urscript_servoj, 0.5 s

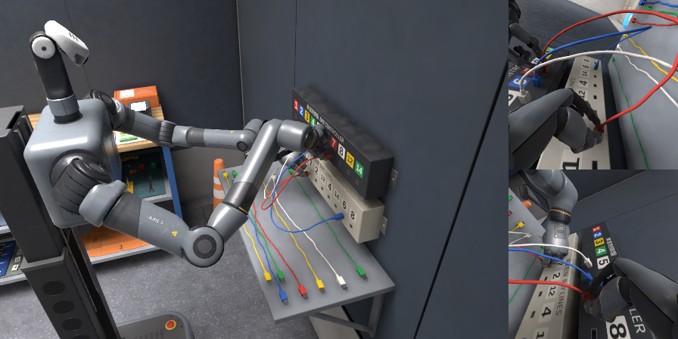R joints 47 30 -20 94 51 -62 -37, 725 -86 285, 59 3 -81, 32 91 27, 2, tips 17 34 123, 25 59 124, 6 45 64, -14 43 56. L joints 39 32 -39 89 43 -38 -34, 721 63 126, 62 1 -78, -30 92 -24, 2, tips 17 -33 123, 24 -58 125, 6 -45 64, -14 -43 57. Torso joints 706. Base. Camera 275 -961 870, 21 81 -55, 96 -28 -4
servoj([0.8154, 0.5150, -0.3577, 1.6487, 0.8885, -1.0835, -0.6498]) # right
rq_move(249) # right
set_thumb([0.017, 0.034, 0.123]) # right
set_index([0.025, 0.059, 0.124]) # right
set_middle([0.006, 0.045, 0.064]) # right
set_ring([-0.014, 0.043, 0.056]) # right
servoj([0.6762, 0.5648, -0.6823, 1.5588, 0.7485, -0.6637, -0.5913]) # left
rq_move(249) # left
set_thumb([0.017, -0.033, 0.123]) # left
set_index([0.024, -0.058, 0.125]) # left
set_middle([0.006, -0.045, 0.064]) # left
set_ring([-0.014, -0.043, 0.057]) # left
set_torso([0.706])
set_base([0.000, 0.000, 0.0000])

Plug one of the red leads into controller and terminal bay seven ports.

servoj([0.8512, 0.5011, -0.3649, 1.5595, 0.9092, -1.0543, -0.6927]) # right
rq_move(255) # right
set_thumb([0.021, 0.054, 0.116]) # right
set_index([0.023, 0.039, 0.115]) # right
set_ring([-0.013, 0.043, 0.056]) # right
servoj([0.7212, 0.5487, -0.6941, 1.4735, 0.8013, -0.6374, -0.6367]) # left
rq_move(255) # left
set_thumb([0.022, -0.055, 0.115]) # left
set_index([0.022, -0.037, 0.115]) # left
set_ring([-0.013, -0.043, 0.057]) # left
